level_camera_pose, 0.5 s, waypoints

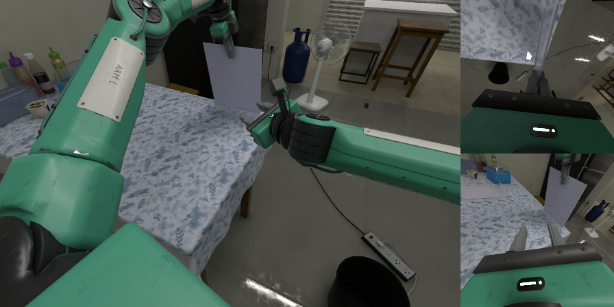R 56 302 484, -41 28 87, 77 -41 50, 45. L 3 277 842, 25 95 16, 35 -25 90, 4. Camera 574, 0 67 74, 100 0 0
R514575371459528587577459550045 L501569460525595516535475590004

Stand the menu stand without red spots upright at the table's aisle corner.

R514576371459528587577459549045 L501569460525595516536475590000
